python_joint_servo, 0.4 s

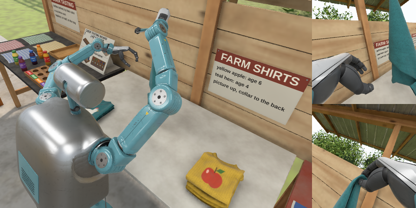R joints 155 22 -93 69 80 -38 54, 636 -20 611, 67 49 -56, 58 13 81, 0, tips 15 43 122, 21 56 125, 5 55 124. L joints 108 56 -62 92 101 -51 27, 633 198 331, 19 -64 -75, -88 22 -41, 43, tips 15 -18 124, 21 -76 125, 4 -76 125. Torso joints 165. Base. Camera -168 -683 906, 61 52 -60, 67 -74 4
right.servo_j([2.702, 0.379, -1.620, 1.198, 1.392, -0.669, 0.943])
right.gripper.move(0.000)
right.move_thumb(0.015, 0.043, 0.122)
right.move_index(0.021, 0.056, 0.125)
right.move_middle(0.005, 0.055, 0.124)
left.servo_j([1.889, 0.982, -1.078, 1.605, 1.761, -0.896, 0.464])
left.gripper.move(0.043)
left.move_thumb(0.015, -0.018, 0.124)
left.move_index(0.021, -0.076, 0.125)
left.move_middle(0.004, -0.076, 0.125)
torso.move(0.165)
base.move(0.000, 0.000, 0.000)

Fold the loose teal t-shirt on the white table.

right.servo_j([2.706, 0.367, -1.611, 1.177, 1.389, -0.666, 0.934])
right.move_thumb(0.017, 0.057, 0.116)
right.move_index(0.020, 0.045, 0.120)
right.move_middle(0.004, 0.052, 0.123)
left.servo_j([1.754, 1.047, -0.994, 1.533, 2.019, -0.912, 0.385])
left.gripper.move(0.045)
left.move_thumb(0.016, -0.017, 0.124)
left.move_middle(0.004, -0.077, 0.125)
